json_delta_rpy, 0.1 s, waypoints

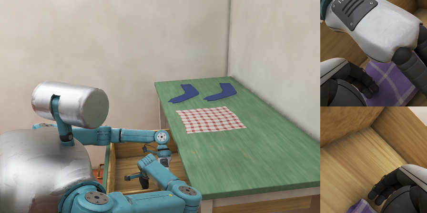R 504 152 639, -1 0 -100, 45 89 0, 46, tips 15 16 125, 21 77 126, 4 77 125. L 577 113 640, 1 0 -100, 46 89 0, 47, tips 15 -16 124, 21 -78 125, 4 -77 125. Base. Camera 15 -773 1451, 50 78 -37, 83 -55 -4

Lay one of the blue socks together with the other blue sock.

{"right": {"position": {"x": 1.3, "y": 2.2, "z": 22.7}, "thumb": {"thumb_x": 0.4, "thumb_y": 0.0, "thumb_z": 0.0}, "index": {"index_x": 0.0, "index_y": 0.2, "index_z": 0.0}, "middle": {"middle_x": 0.1, "middle_y": -0.1, "middle_z": 0.7}}, "left": {"position": {"x": 1.1, "y": 2.3, "z": 22.5}, "thumb": {"thumb_x": 0.1, "thumb_y": 0.1, "thumb_z": 0.0}, "index": {"index_x": 0.0, "index_y": -0.1, "index_z": 0.0}, "middle": {"middle_x": 0.1, "middle_y": 0.5, "middle_z": -0.1}}, "base": {"forward": 0.1, "left": -0.3, "turn_left": 0.0}}
